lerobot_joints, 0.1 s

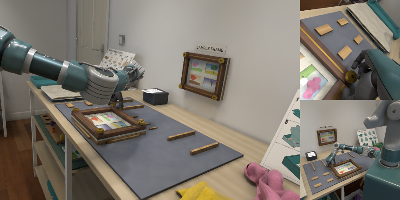R joints 62 47 -58 68 103 -77 -68, 601 -232 847, 0 1 -100, 18 98 1, 29, tips 16 16 110, 16 76 110, 6 44 69, -10 41 60, -22 40 54. Torso joints 642. Base. Camera -231 -837 1188, 86 43 -27, 47 -88 10
{"j1.pos": 62.0, "j2.pos": 47.2, "j3.pos": -58.1, "j4.pos": 68.3, "j5.pos": 103.1, "j6.pos": -76.7, "j7.pos": -67.9, "grip.pos": 30, "thumb_x.pos": 15.7, "thumb_y.pos": 16.1, "thumb_z.pos": 109.5, "index_x.pos": 15.8, "index_y.pos": 76.3, "index_z.pos": 109.8, "middle_x.pos": 6.5, "middle_y.pos": 44.0, "middle_z.pos": 69.1, "ring_x.pos": -10.2, "ring_y.pos": 41.2, "ring_z.pos": 60.0, "little_x.pos": -21.6, "little_y.pos": 39.9, "little_z.pos": 54.2, "t1.pos": 641.8, "forward.pos": 0.0, "left.pos": 0.0, "turn_left.pos": 0.0}

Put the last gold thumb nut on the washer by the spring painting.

{"j1.pos": 62.0, "j2.pos": 47.1, "j3.pos": -58.1, "j4.pos": 68.0, "j5.pos": 103.1, "j6.pos": -76.7, "j7.pos": -68.1, "grip.pos": 48, "thumb_x.pos": 14.7, "thumb_y.pos": 4.1, "thumb_z.pos": 123.5, "index_x.pos": 14.8, "index_y.pos": 89.3, "index_z.pos": 124.8, "middle_x.pos": 6.5, "middle_y.pos": 44.0, "middle_z.pos": 73.1, "ring_x.pos": -10.2, "ring_y.pos": 41.2, "ring_z.pos": 64.0, "little_x.pos": -20.7, "little_y.pos": 39.0, "little_z.pos": 57.0, "t1.pos": 641.7, "forward.pos": -0.1, "left.pos": -0.1, "turn_left.pos": 0.0}
